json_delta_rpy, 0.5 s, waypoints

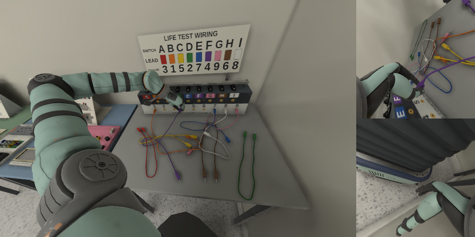R 57 -299 383, -21 -43 -88, 50 72 -47, 81, tips 13 -10 103, 18 89 104, 3 90 105. L 474 381 972, 38 10 -92, -25 97 0, 2, tips 13 -29 104, 14 -49 105, 6 -38 52. Base. Head 41 37. Camera 137 58 1348, 51 52 -68, 65 -76 -10

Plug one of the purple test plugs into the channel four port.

{"right": {"position": {"x": -0.2, "y": -0.2, "z": 0.1}, "rotation": {"roll": 0.1, "pitch": -0.2, "yaw": 0.0}, "thumb": {"thumb_x": -0.1, "thumb_y": 0.1, "thumb_z": 0.0}, "index": {"index_x": 0.0, "index_y": -0.1, "index_z": 0.0}, "middle": {"middle_x": 0.0, "middle_y": -0.1, "middle_z": 0.0}}, "left": {"position": {"x": 34.5, "y": 19.9, "z": -52.5}, "rotation": {"roll": 0.3, "pitch": -0.6, "yaw": 18.3}, "grip": 0.00, "thumb": {"thumb_x": 1.7, "thumb_y": -17.2, "thumb_z": -7.1}, "index": {"index_x": 2.5, "index_y": 16.9, "index_z": -7.7}, "middle": {"middle_x": 0.0, "middle_y": 0.0, "middle_z": -0.1}}, "base": {"forward": 0.1, "left": -0.1, "turn_left": 0.0}, "head": {"pan": -0.7, "tilt": 0.0}}
